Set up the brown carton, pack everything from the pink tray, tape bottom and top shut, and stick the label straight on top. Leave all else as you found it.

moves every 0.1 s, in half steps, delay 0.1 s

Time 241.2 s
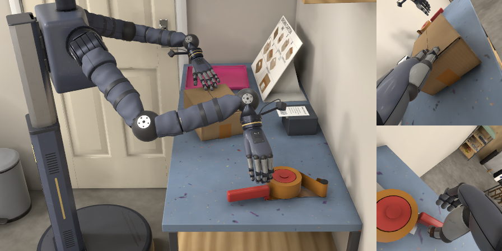C529 R546698530503600500518500402046t515516624i521578626m504577626r488578622l472580609e460666552 L507705700515597482474522594030t556396574i527356597m504346602r482355598l460376585e425656762

R508506499
hold
hold
R502506498
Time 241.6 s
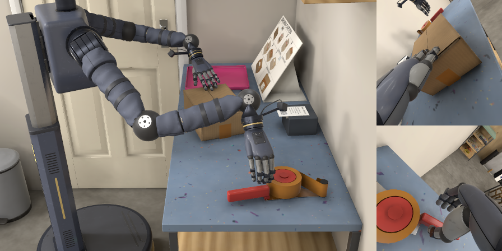C529 R547698530503600500518500402046t515516624i521578626m504577626r488578622l472580609e461666552 L507705700515597482474521594029t556396574i527356597m504346602r482355598l460376585e425656762

R502530498
R502554498
R504558500 Lm503508509
R504548500 Li500505505
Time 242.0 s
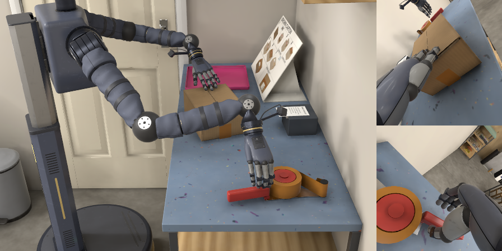C529 R547706530503600501518500402046t515516624i521578626m504577626r488578622l472580609e460669554 L507705700515597482474521594029t556396574i526356597m504346602r482355598l460376585e425656762

R502542500
R502538498 Lm503507508
R504524500 Lm502508508
R502510500 Li499505506m502509509
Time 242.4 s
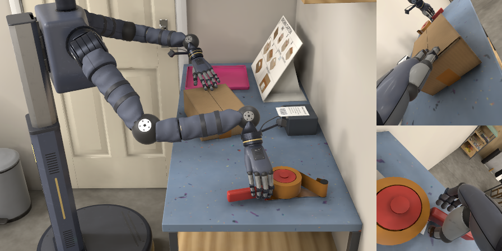C529 R547714530503600501518500402046t515516624i521578626m504577626r488578622l472580609e460671555 L507705700515597482474522594030t556396574i527357597m505346602r482355598l460376585e425656762

Lm502510510
Lm502508508
hold
hold
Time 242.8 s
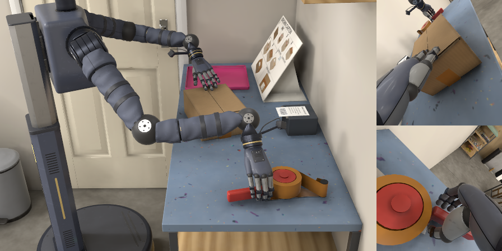C529 R547714530503600500518500402046t515516624i521578626m504577626r488578622l472580609e460671555 L507705700515597482474522594029t556396574i527357597m504347602r482355598l460376585e425656762

hold
R502500498 Li499505505
hold
Lm502508508
hold
Li500504505
Rt500505501i500494500m500494500r500495500l500495500
hold
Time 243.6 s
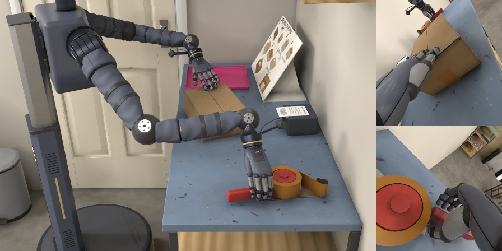C529 R547714530503600500518500402045t515517624i521577626m504576626r488577622l472579609e459671555 L507705700515597482474521594030t556396574i527356597m504346601r482355598l460376585e425656762

Rt500505500i500494500m500494500r500494500l500495500 Li500504504
Rt500506500i500494500m500494500r500494500l500495500 Li500505505
Rt500506500i500494500m500494500r500494500l500495500
Rt500505500i500494500m500494500r500494500l500495500
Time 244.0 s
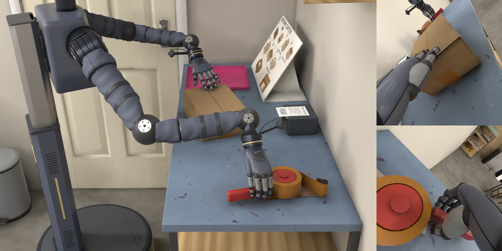C529 R547714530503600500518500402031t515523625i521569626m504569626r488570622l472573609e459671555 L507705700515597482474521594029t556396574i527356597m504346601r482355598l460376585e425656762

Rt500505500i500494500m500494500r500494500l500495500
Rt500506500i500494500m500494500r500494500l500495500 Lm502508509
Ri500494500m500494500r500494500l500495500
Rt500502499i500498499m500498499r500493500l501493500
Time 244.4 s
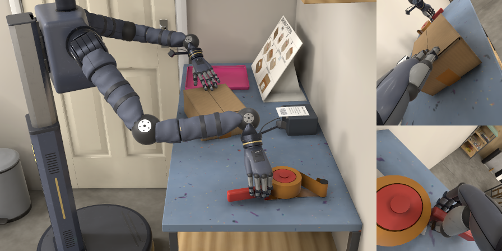C529 R547714530503600500518500402019t515528625i521562626m504562626r487563622l472566609e459671555 L507705700515597482474521594029t556396574i527357597m504346602r482355598l460376585e425656762

Rt501513496i500493498m500497498r500497499l501493500 Lm502509509
Rt502525491i500488496m500494497r500496498 Lm502508508
Rt504533486i500485494m500492496r501495498
Rr501496498 Li499504504m502509509
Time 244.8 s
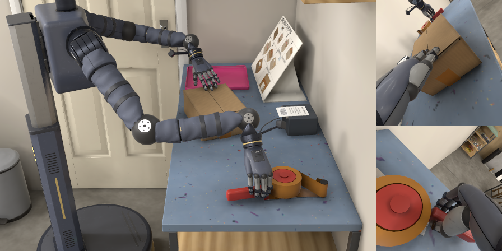C529 R547714530503600501518500402017t515529624i521561626m504561625r487561622l473560609e459671555 L507705700515597482474521594029t556396574i527357597m504346602r482355598l460376585e425656762

R504502498500500500500t503532487i499484494m501492497l500498499
Ri499483494
Rr500497499
R502502500
hold
Re499488490 Li500504505
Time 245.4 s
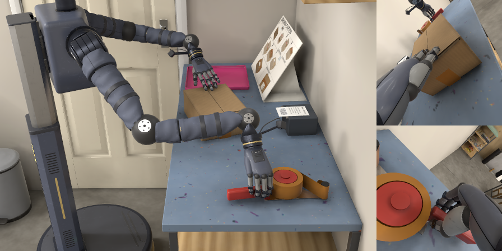C529 R547714530504600500518500402016t516530624i522561626m504561625r488560622l473559609e459671555 L507705700515597482474521594029t556396574i527357597m504347602r482355598l460376585e425656762

Re498472476
Re500464470
Re502460470
Re502458472 Li500504504
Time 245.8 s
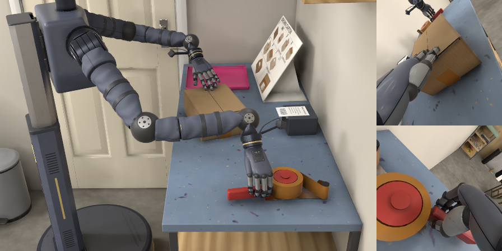C529 R547714530504600500518500402016t517530624i522561626m504561625r488560622l473559609e459666551 L507705700515597482474521594029t556396574i527356597m504347602r482355598l460376585e425656762

Re504460476
Re505460480
Rt501531487i498482493l501499500e505462484
Re507462485
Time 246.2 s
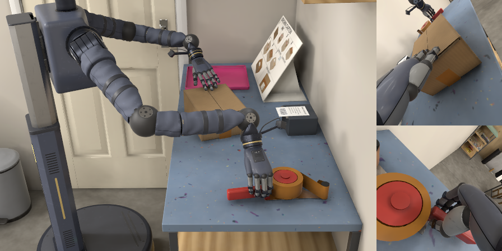C529 R547714530504600500518500402016t517530624i522561626m504561625r488560622l473559609e460657546 L507705700515597482474522594029t556396574i527357597m504347602r482355598l460376585e425656762

Re507464487
hold
hold
hold
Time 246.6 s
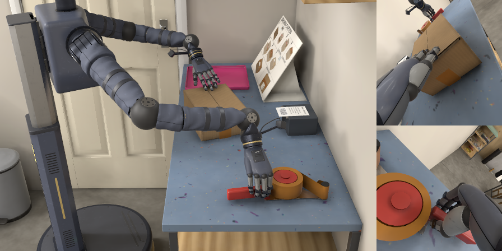C529 R547714530504600500518500402016t516530624i521561626m504561625r488560622l473559609e462651543 L507705700515597482474521594029t556396574i527357597m504347602r482355598l460376585e425656762

hold
Re496512504
Re495530510
Rt500531487e493540515
Re493544519
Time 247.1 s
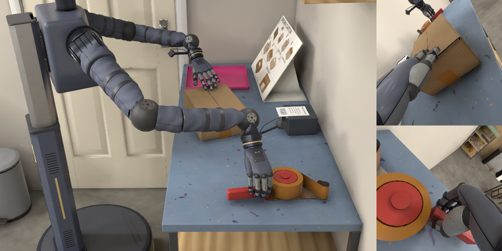C529 R547714530504600501518500402016t516530624i521561626m504561625r488560622l473559609e460656545 L508705700515597482474521594029t556396574i527357597m504347602r482355598l460376585e425656762

Re494544523
Re496544526
Re498546530
Re498546534
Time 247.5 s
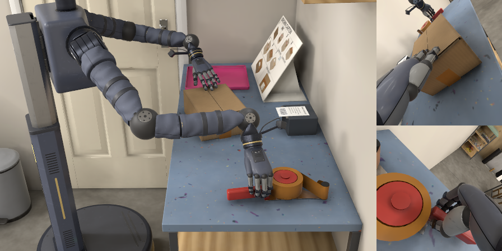C529 R547714530504600501518500402016t516530624i521561626m504561625r487560622l473559609e460663549 L508705700515597482474521594029t556396574i527357597m504347602r482355598l460376585e425656762

Re501544538
Re503540542
Re505538546
Re508534550 Li499504504
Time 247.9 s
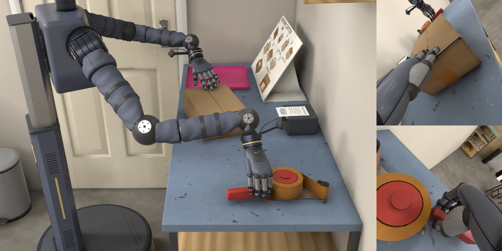C529 R547714530504600501518500402016t516530624i520561626m504561625r487560622l473559609e460674559 L508705700515597482474521594029t556396574i527357597m504347602r482355598l460376585e425656762

Re509528543
hold
Li499504505
hold
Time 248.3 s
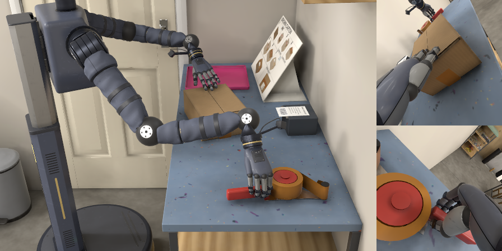C529 R547714530504600501518500402016t516530624i520561626m504561625r487560622l473559609e461678565 L507705700515597482474522594029t556396574i526357597m504346602r482355598l460376585e425656762

Li500504505
hold
R506496496494494504500
R509482489487486511500 Li500504504
R513470483479480518500t499531488
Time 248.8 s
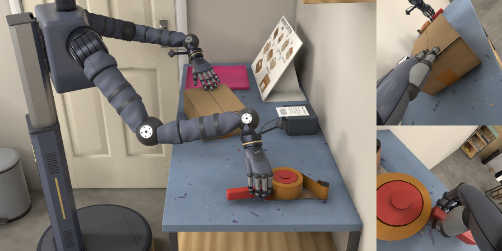C529 R547713529501600497521497402016t516530624i520562626m504561625r487560622l473559609e462677564 L507705700515597482474521594029t556396574i527356597m504347602r482355598l460376585e425656762

R513468483477476520500
R515468485477476518500
R519470487477474516500
R521470488479474516500
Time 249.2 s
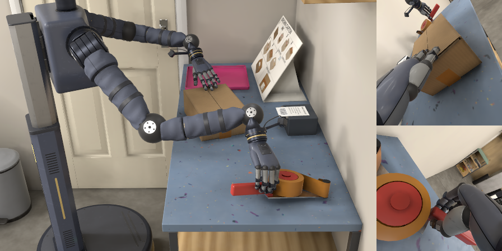C529 R549707526491598482536486408016t516530625i520562626m504561625r488560621l473559609e464673562 L508705700515597482474521594029t556396574i527357597m504347602r482355598l460376585e425656762

R521472488479474516500
R521472488479474516500
R519472491479474516500 Lm502509510
R519472491479474516500
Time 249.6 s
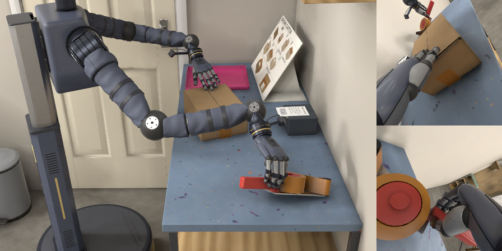C529 R553700522485591461557476422016t516530625i520562626m504561625r488560621l473558609e466669560 L508705700515597482474521594029t556396574i527357597m504347602r482355598l460376585e425656762

R519474489477474516500
R521474490479476516500 Lm502508508
R524474494481476515500
R524476498483476515500
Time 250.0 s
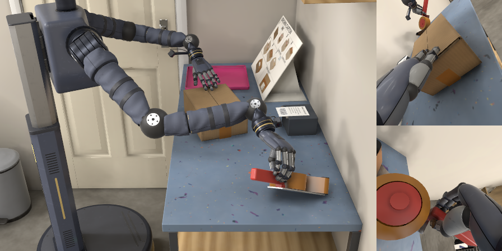C529 R557694520484582445572471436016t516530625i520562626m504561625r488560621l473558609e466667558 L508705700515597482474522594030t556396574i527357597m505346602r482355598l460376585e425656762

R524478498485476515500 Li499504505m502509509
R524476496485476515500t498531487l499500500
R524476496483476515500 Lm502510510
R524476500483474515500 Li499504504
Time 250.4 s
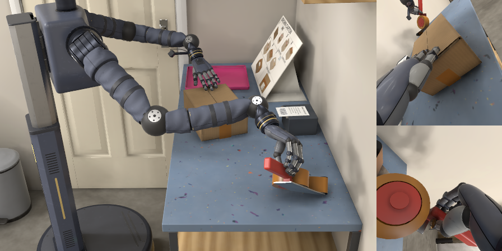C529 R562688518487571431586473456016t516530625i520562626m504561625r488559621l473558609e467663556 L508705700515597482474521594030t556396574i527356597m505346602r482355598l460376585e425656762

R524472504483474513500 Li500503503
R525468506483474513500 Li500503504
R525468508483474513500 Li500504504
R525466506481474511500
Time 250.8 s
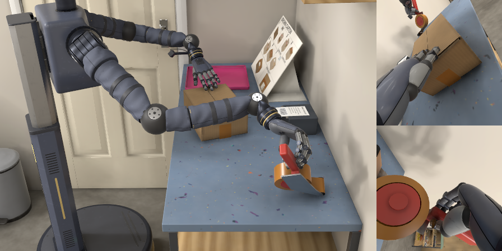C529 R567681519495560420595478477016t516530625i520561626m504561625r488560621l473559609e467660554 L508705700515597482474522594030t556396574i527356597m505347602r482355598l460376585e425656762

R525466506481474509500 Li499503504
R518468527485476521500 Li499504504
R506466562491478541500 Lm501509510
R505464592496476554500 Li499505505
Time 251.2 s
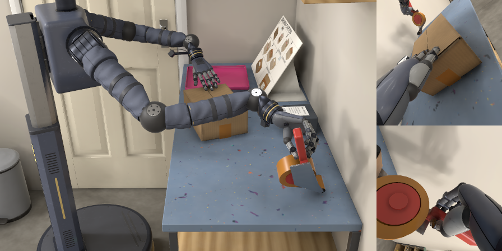C529 R571674523503549413599490497016t516530625i520562626m504561625r488560621l473559609e468657553 L508705700515597482474521594029t556396574i527357597m505347602r482355598l460376585e425656762

R512460611496472556500 Li500504504
R519458621498468552500 Lm502508508
R521458623499466546500
R517458625501460540500
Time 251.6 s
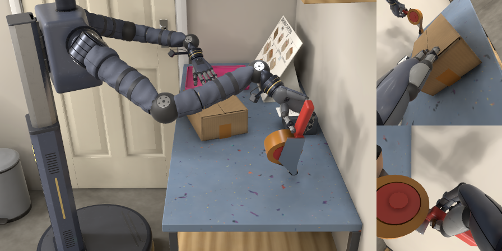C529 R573666544502546411596525515016t516530625i520562626m504561625r488560621l473559609e476654560 L508705700515597482474522594029t556396574i527357597m504346602r482355598l460376585e425656762

R509460626504454534500t496531487m500493498l500499500 Lm501509509
R491466621506448526500 Lm501510509
R468474613509442515500
R445484594512440505500i500480492e467514456 Lm501510510
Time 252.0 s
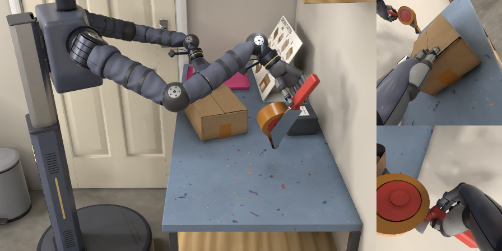C529 R574658571520550416576546545016t516531625i520563626m504561625r488559621l473558609e483651569 L508705700515597482474522594030t556396574i527356596m505346601r482355598l460376585e425656762

R427494575514440495500
R416502558515442489500 Lm501509510
R411510544517444483500 Lm501511511
R420510532515450481500e398474393 Lm501510510
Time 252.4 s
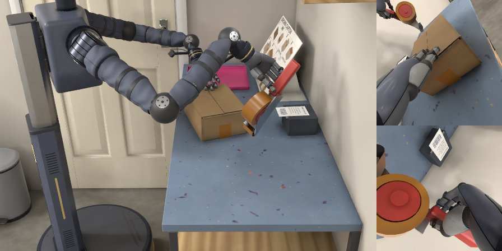C529 R558656591560555441546537581016t516531625i521563626m504561626r488559621l473558609e466655550 L508705700515597482474521594029t556396574i527357597m504346602r482355598l460376585e425656762

R435510521511460481500
R449508518509468483500e424478441
R455510519509468485500e432526475 Li500504505
R451514520511462479500e417572494
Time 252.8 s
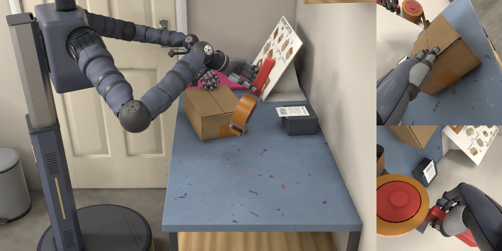C529 R545658596581548466524525594016t516531625i521562626m504561626r488560621l472558609e449653536 L507705700515597482474521594029t556396574i526357597m504347602r482355598l460376585e425656762

R443516518512456471500t495530487m501492497r501498500l500499500e396582499
R447514514514456465500e394562500
R457510513511456463500e410534498 Li500504504
R471510516510460465500e434522503 Lm502510510
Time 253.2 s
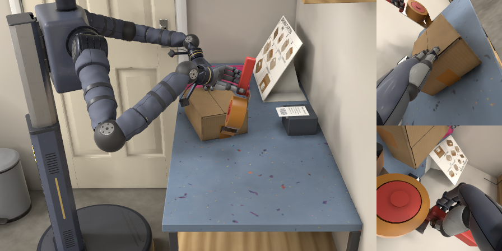C529 R534660601595530499497513599016t516531625i521562626m504561626r488560622l472558609e427667536 L507705700515597482474521594029t556396574i526357597m504347602r482355598l460376585e425656762

R485508515510466467500t494530487r500497499l501498499e458544525
R493506513510472469500e478574552
R497502510507482479500e491556543
Re499520516 Lm502510511
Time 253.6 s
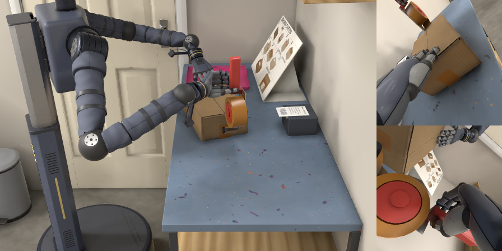C529 R530661605597506523476508597016t516531625i521562626m504561626r488560622l472558609e420678543 L508705700515597482474521594029t556396574i527357597m504347602r482355598l460376585e425656762

Rl502499500
hold
R502500500498500500500e502504504 Lm502509510
Re504524524 Lm502509509
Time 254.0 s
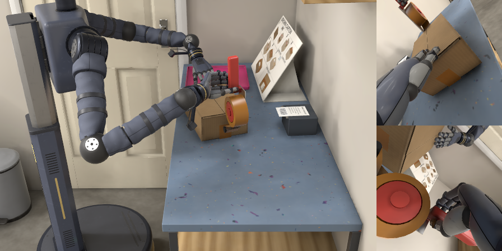C529 R530661605597505524475508597016t516531625i521562626m504561626r488560622l473558609e421679544 L508705700515597482474522594029t556396574i527357597m504346602r482355598l460376585e425656762

Re505546548
Re510554561
Re513552565
Re517548569 Lm501510510
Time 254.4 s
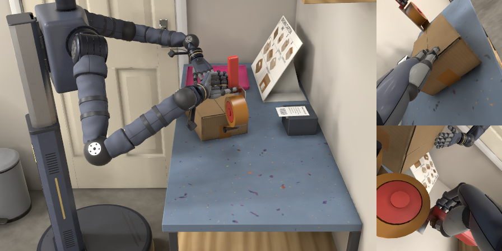C529 R530661605597505525475508596016t516531625i521562626m504561626r488560622l473558609e421687553 L508705700515597482474521594030t556396574i527357597m505346602r482355598l460376585e425656762

Re516534555
Li500504505
hold
hold
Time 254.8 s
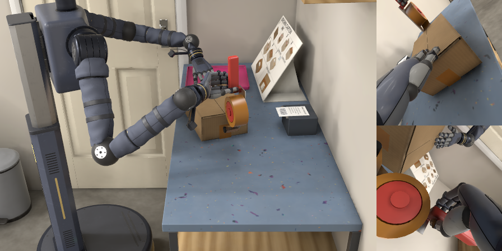C529 R530661606597505525475508596016t516531625i521562626m504561626r488560622l473558609e424694563 L508705700515597482474522594030t556396574i527356597m504346602r482355598l460376585e425656762

R498500502498500504500 Li500503504
R495500508496500506500 Li500504504
R492504527 Li500505505
R491510541502500502500 Li500506506
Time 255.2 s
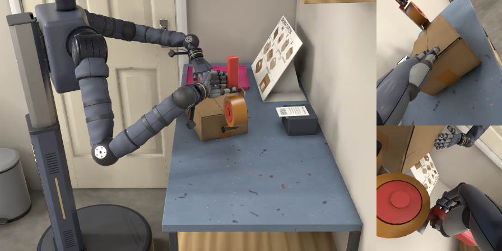C529 R529661606597508524475509596016t516531625i521562626m504561626r488560622l473558609e424693562 L508705700515597482474522594030t556396574i527356597m504346602r482355598l460376585e425656762

R494510532512500501500 Li500503504
R497506516522500500500 Lm502510510
R500502504526500500500 Li501503503
R500502502528498500500i499483494m500494498 Li500507507
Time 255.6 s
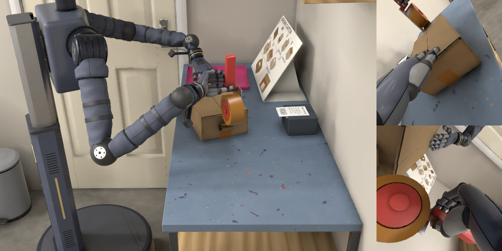C529 R527663613597506525475498597016t514529625i521560625m504561625r488561622l473560610e421697569 L508705700515597482474522594030t556396574i527356597m504346602r482355598l460376585e425656762

R502502502530498500500 Li501504503
R502502504530498500500t499533487i499487495l501496499
R500500506530498500500 Li501502501
R500500506528498500500t503535486i499491496m500496498l500494498 Li501502501m501509508
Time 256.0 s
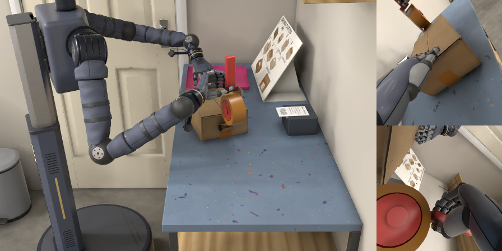C529 R527663613596501527474480595017t510526625i522556624m504560625r488562622l473563610e419700575 L508705700515597482474522594028t556396574i527358599m505348603r482355598l460376585e425656762

R502500504518498501500t505536486i499493497m500497499 Li500502500
R502500502t507536487i499495498r500495498
Rt509537486l499493498
Rt510537486 Li500504502m501510510
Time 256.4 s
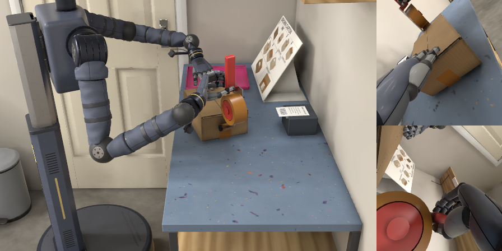C529 R527663613596498527473469591017t507525625i521554623m504559625r488563622l473565610e418702580 L508705700515597482474521594029t556396574i527357596m504347601r482355598l460376585e425656762

R498496506 Li501501500
R497484510500500500500t511537486r500495498l498494499 Li501500499
R493472517498498500500 Li501503504m501511511
R493464519498498500500t512537486m500498500
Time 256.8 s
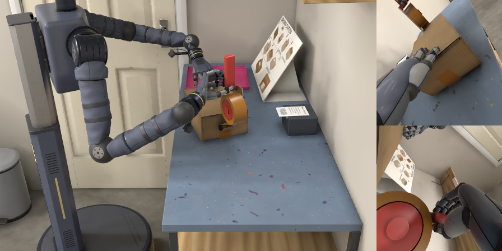C529 R527661614596498527474471592017t508525625i521554623m504559625r488563622l473565610e418701578 L508705700515597482474521594030t556396574i527356593m504347601r482355598l460376585e425656762

R497464516498500500500t513537486i500496499r500496499l497493499 Li500504507
R497466514498500500500t514538486 Li500504506
R497468516496498498500 Lm501511512
R496474524488498497500t515538485i499496498l496492499 Li500504505
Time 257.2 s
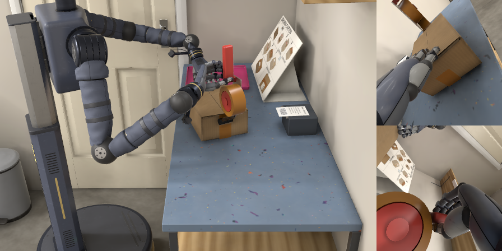C529 R526654616596498527473475593017t509525625i521554624m504560626r488564622l473566610e422700575 L508705700515597482474521594029t556396574i527356596m504347601r482355598l460376585e425656762

R494484530478500496500t515538485r500495498 Lm501510511
R493490537473500494500t515538485
R493494539473500494500t515538485l496492499 Lm501510510
R491496543472500494500r500496499 Lm501509509
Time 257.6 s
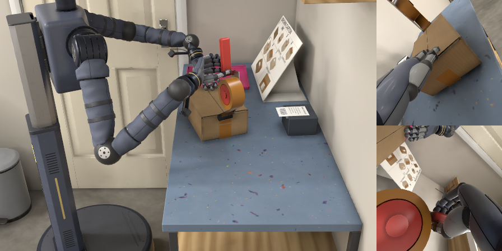C529 R524651621596498527473492596017t511525625i521555624m504560626r488563622l473564610e425697570 L508705700515597482474522594029t556396574i527357597m504347602r482355598l460376585e425656762

R491500545472500494500t515537485m500497499l496492499e524492492
R491502547472500494500e526494498
R491506547472498494500t514537485l497492498e528492498 Lm502510510
R491508545472498494500l496493499 Li501504504
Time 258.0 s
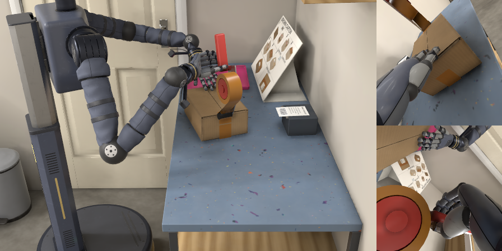C529 R522651630596499526474517595017t513526625i521556624m504560626r488563622l472562610e430695567 L508705700515597482474521594029t556396574i527357597m504347602r482355598l460376585e425656762

R491510545472500494500
R491512547472500494500t513537485
R491516547472500496500i500493498l497495499
R491516545472500496500e533500520
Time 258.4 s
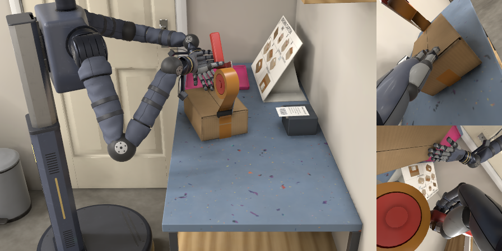C529 R520652640596499527476543587017t514526625i521557624m505560626r488562622l472561610e439692568 L508705700515597482474521594029t556396574i527357597m504347602r482355598l460376585e425656762

R491518545473500494500
R490520551473500494500t512536485i499491497m500496498
R490520553474500496500 Lm501510509
R495512536484500497500
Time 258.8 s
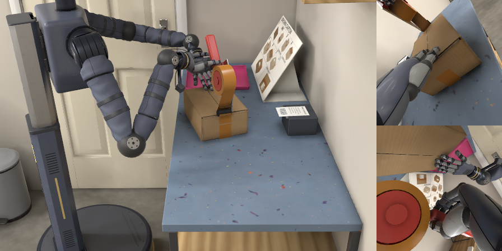C529 R517656650596499527480563575017t515527625i521558625m505561626r488562622l472561610e447692574 L508705700515597482474521594029t556396574i527357597m504347602r482355598l460376585e425656762

Li500503503
Lm501510510
Rl498495498 Lm501511511
R502504506 L500514500i501504504m502511511
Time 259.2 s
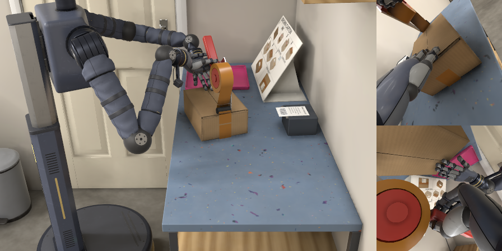C529 R516657653596499527481568571017t515528625i521558625m504561626r488562622l472561610e449692575 L507705700515597482474521594029t556396574i526357596m504347601r482355598l460376585e425656762

R496508534500500502500 L500498500
R489508567498500500500l498494499e517518567 L496484496508500503500i501504505m502511511
R484506585e516520585 L475484482504490502500i501502503m502508509e486480527
R480502586e512514583 L449492466498478498500i500498498m502505505
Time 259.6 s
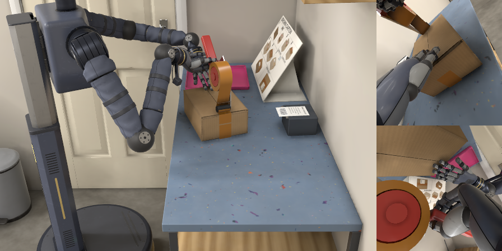C529 R514658662596499526481569570017t515527625i521558625m504561625r488562622l473561610e452694587 L507702699514598484473520594025t556396574i527360600m504353608r482355598l460376585e424653764

R479500574e507508568 L432502451494470494500i499497496m502502502
R482498559e502506556 L430508441489466493500m502500500
R487500549e499504548 L435512438487468493500m501498498e461518521
R491502545e497504542 L445514438485470493500i500499499m500496497e460556499
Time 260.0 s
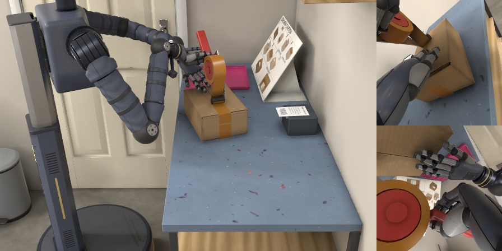C529 R510658677596499526482570569017t516528625i521558625m504561625r488562622l473561610e454695601 L494703688523596482453527584025t556396574i527357597m506355610r482355598l460376585e415654771

R491502543 L456512441485470493500m499494494e450596475
R489502543e506496528 L460512443487468493500m499494494e443612456
R487502549e524486520 L467516436487462491500m499495494e439626428
R486502557e534478522 L478518423483454489500m499496495
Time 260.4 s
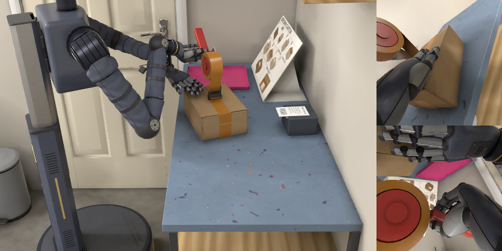C529 R508658686596499526481570569017t515527625i521558625m504561625r488562622l473561610e454695606 L485705677530593479439536570028t556396574i527357596m505350606r482355598l460376585e406670767

R487502565e540472527 L492522414481450489500
R485500569e542466531 L506526413481446487500m500498497
R483500571e541464535 L513528433485456489500m500498498e442574362
R481502574e539462539 L512528467m500498497
